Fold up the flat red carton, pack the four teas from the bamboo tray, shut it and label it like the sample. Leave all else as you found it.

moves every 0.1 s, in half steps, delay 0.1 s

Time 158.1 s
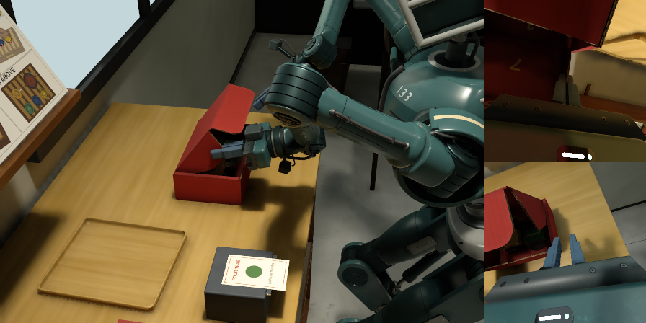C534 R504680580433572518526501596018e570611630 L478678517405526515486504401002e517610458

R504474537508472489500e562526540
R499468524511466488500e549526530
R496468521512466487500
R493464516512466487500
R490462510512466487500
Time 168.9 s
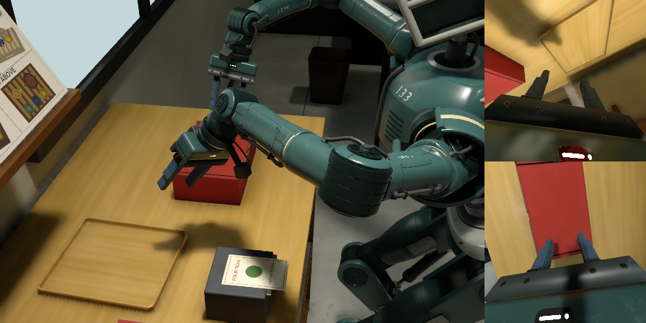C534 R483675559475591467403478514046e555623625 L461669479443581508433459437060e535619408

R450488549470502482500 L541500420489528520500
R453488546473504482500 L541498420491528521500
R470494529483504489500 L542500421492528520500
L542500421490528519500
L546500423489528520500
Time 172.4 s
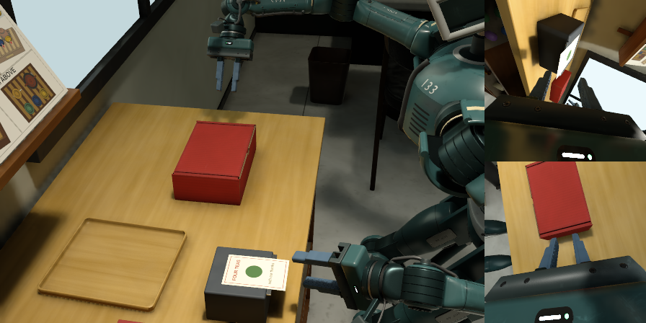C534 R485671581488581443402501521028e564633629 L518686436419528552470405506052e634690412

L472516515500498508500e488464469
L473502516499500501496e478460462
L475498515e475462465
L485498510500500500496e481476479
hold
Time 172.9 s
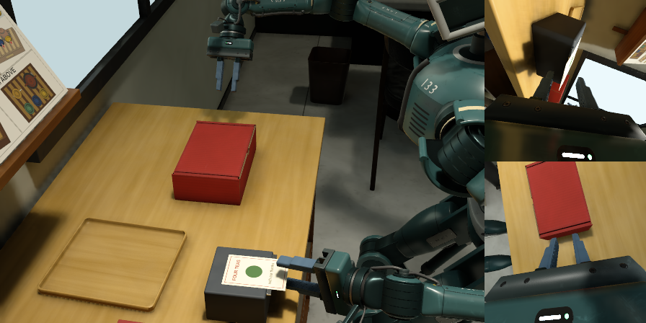C534 R484671581488581443402501521028e564633629 L511689440417523551476403504040e632679405

L500500500500500500496
hold
L500500500500500500496
hold
L500500500500500500496
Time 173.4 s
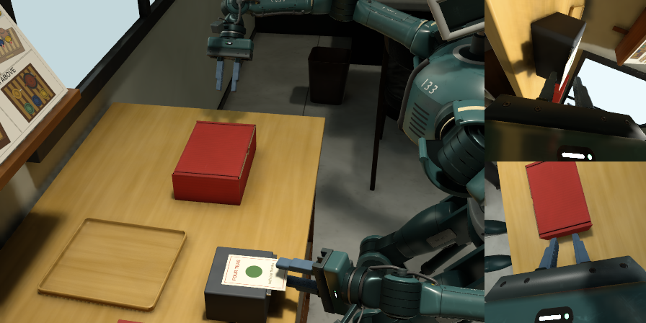C534 R484672581488581443402501521028e564633629 L510689440417523551476403504032e631678404

hold
L500500500500500500496
hold
L500500500500500500496
hold
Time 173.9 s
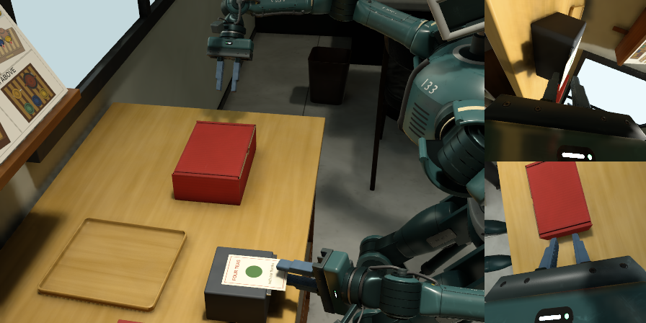C534 R484671581488581443402501521028e564633629 L510689440417523551476403504020e631678404

L500500500500500500496
hold
L500500500500500500496
hold
L500500500500500500497
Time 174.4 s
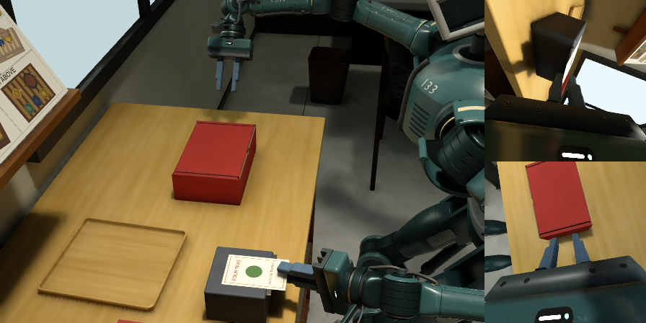C534 R484671581488581443402501521028e564633629 L510689440417523551476403504012e631678404

hold
L500500500500500500497
hold
L500500500500500500497
hold
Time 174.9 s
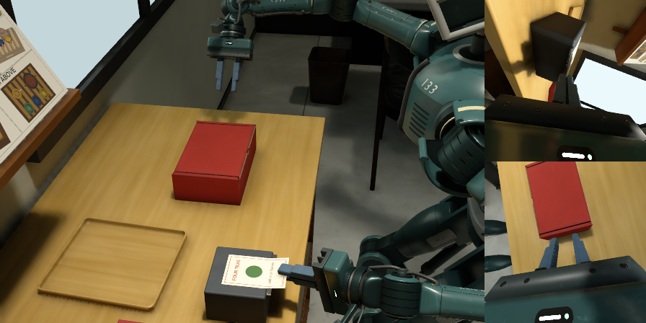C534 R485671581488581443402501521028e564633629 L510689440417522551476403504001e631678404

hold
hold
hold
L504460498
L504416498
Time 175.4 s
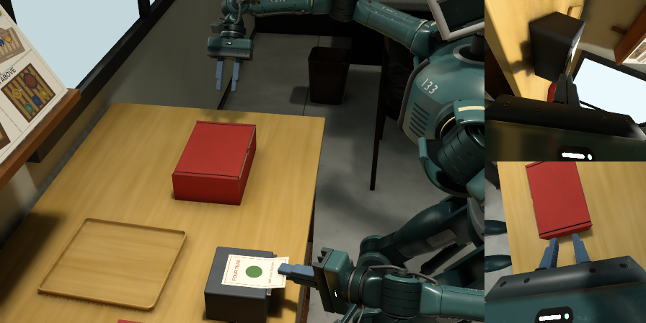C534 R484672581488581443402501521028e564633629 L510688440417522551476403503000e631679405

L499398504499500499500
L482404513499500499500e468440467
L454428531498500496500e435430458
L432454548498500493500e406420454
L422478561500500492500e390426461
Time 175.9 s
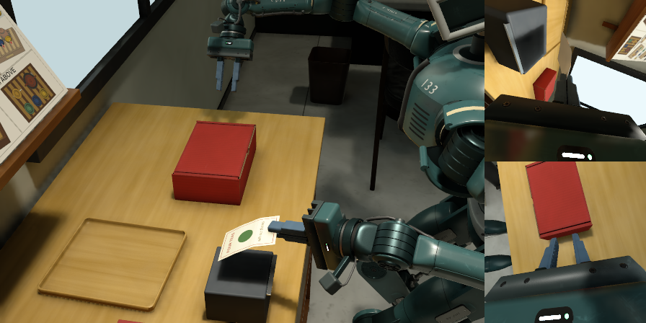C534 R485671581488581443402500521028e564633629 L504665445418526551473404505000e624662396

L427490571501498493500e384446477
L438496582498498493500e387472488
L454498589498500493500
L467498593500500492500
L477500600500498492500
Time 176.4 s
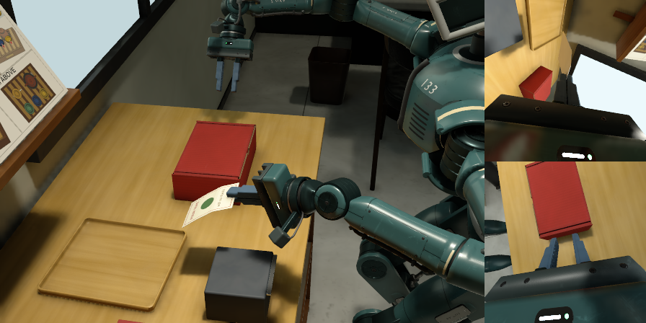C534 R484672581488581443402501521028e564633629 L488663467421533551466406507000e593650390

L484500601500498492500
L489498601500498492500
L497500602500500492500
L501502603498500493500
L501502603498500493500e402480559
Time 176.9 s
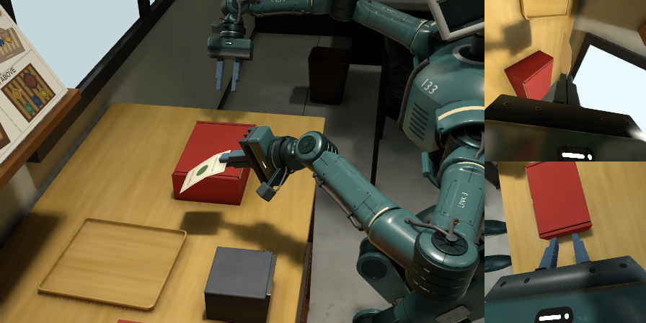C534 R484671581488581443402500521028e564633629 L485664494423540550458410508000e564647398

L502502605500500492500e405476570
L502500605500500492500
L504502603498500490500
L504502603498500493500
L504502603500502494500e437486595
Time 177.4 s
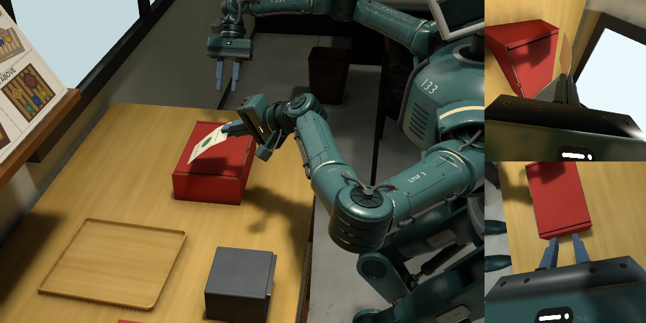C534 R484672581488581443402501521028e564633629 L486664523427547549451413509000e539642418

L502502602e447484599
L502502596
L503500561500500500500
hold
hold
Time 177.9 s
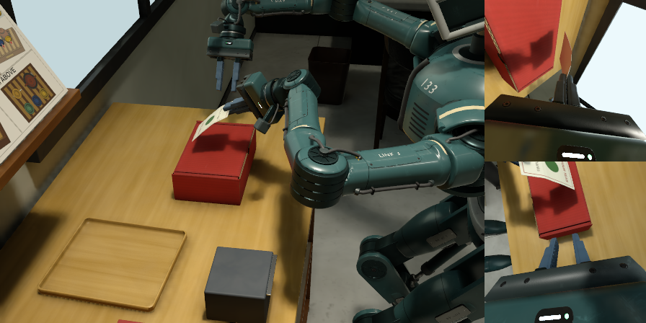C534 R484672581488581443402501521028e564633629 L487665545428548549449414509000e525639442

hold
L500500500
hold
R493502485 L496516502
R479506455 L487544502
R469510434500498500500 L486554500
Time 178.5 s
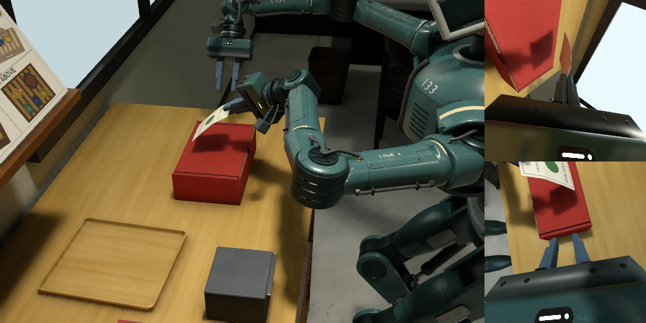C534 R484672580488581443402501521028e563633628 L486666544428548550449414509000e525640442

R466510429 L493540499
R469512429 L504528498
R470512430 L514528500
R473518430501498501500 L517532497
R477526431 L517534497
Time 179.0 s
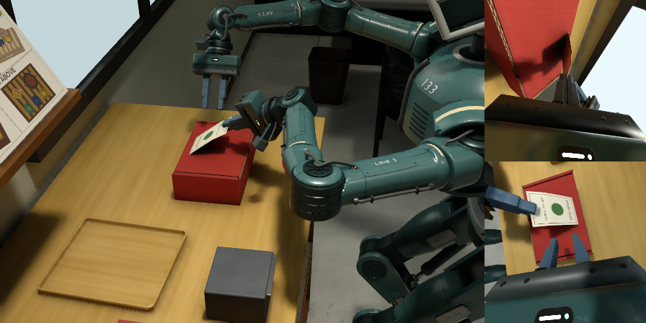C534 R476675561489581443402501520028e554635613 L486676544428548550449414509000e525646442

R482532432 L514534497
R484538435499500501500 L513532498
R490544449 L510522498
R497542477500498500500 L506510500
R500532497 L501502501500500500512
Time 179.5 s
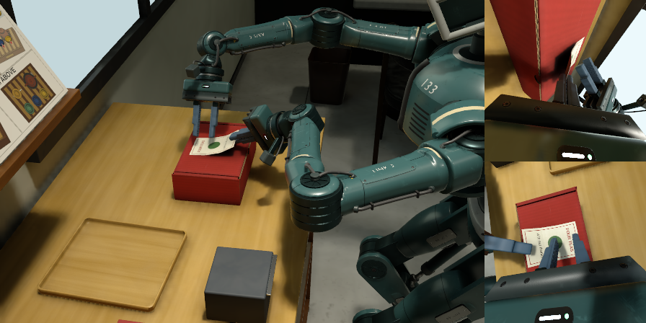C534 R471683545489581443402501519028e548640600 L489684544428548550449414509000e525652441

hold
hold
hold
L511496497498500493500e500486497
R500504500 L522492491497500480500e500470494
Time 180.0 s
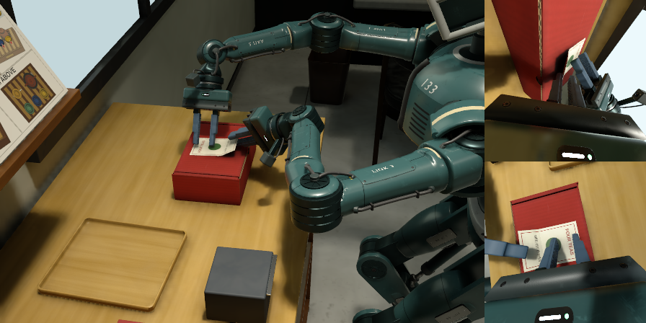C534 R471688543490581443402501519028e547642599 L490685544428548550449414509012e525652441

L529492487495500470500
L532492487495500468500
R500498500 L523488473494500466538
R503486500 L505480449494500466500
R516480498 L491476434494500466500
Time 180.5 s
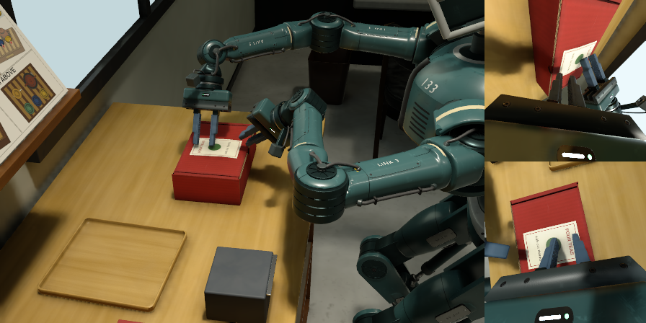C534 R471688543490581443402501519028e547642599 L497683539442567547429430513013e526644438

R537488494 L489474428494500466500
R554498490e524476556 L487474427494500466500
R558500489 L488472425497502472500
R544506492 L488470420498502482500
R523518497499500499500 L487468413497500492500e540490450
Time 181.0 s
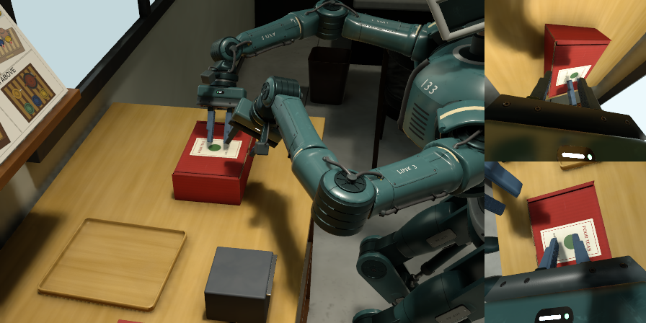C534 R481685541489582443402500519028e552637610 L493675520465583543412455516050e534640425

R506520500 L487476430
R500512500 L494490466
hold
R500502500
R504482507500500500522
